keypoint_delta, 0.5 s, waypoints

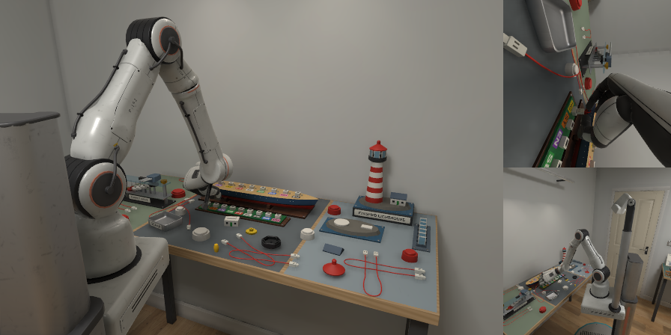R -173 487 1253, 27 68 69, -89 -9 44, 5, tips 24 47 155, 25 87 157, 9 61 105, -14 57 94, -30 56 84. Base. Camera 534, -1 29 96, 100 2 0

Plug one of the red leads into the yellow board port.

R500500500495500502505501498t500506500i501491499m500500500r500500500l500500500 B500500500
